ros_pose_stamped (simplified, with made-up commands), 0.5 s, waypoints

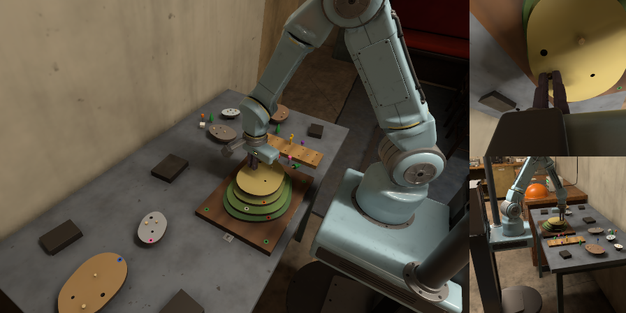R 432 87 886, -1 0 -100, -98 22 0, 7. Base. Camera 165 674 1445, 37 -67 -64, -85 -52 5
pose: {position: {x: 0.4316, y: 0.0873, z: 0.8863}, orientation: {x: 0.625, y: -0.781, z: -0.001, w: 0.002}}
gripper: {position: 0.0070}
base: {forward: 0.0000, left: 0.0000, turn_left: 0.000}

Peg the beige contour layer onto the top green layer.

pose: {position: {x: 0.4321, y: 0.0868, z: 0.8764}, orientation: {x: 0.622, y: -0.783, z: -0.005, w: 0.005}}
gripper: {position: 0.0000}
